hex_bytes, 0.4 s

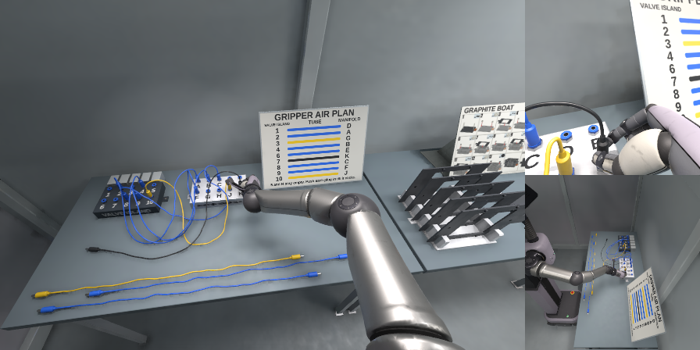R -82 610 543, -60 67 43, 56 -2 83, 2, tips 14 29 104, 14 50 106, 6 38 53, -8 36 47. Base. Camera 679, 0 72 70, 100 0 0

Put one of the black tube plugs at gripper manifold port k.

86681B7BD8105CC80AE698027388377EA8C9836800800800800800800800800800
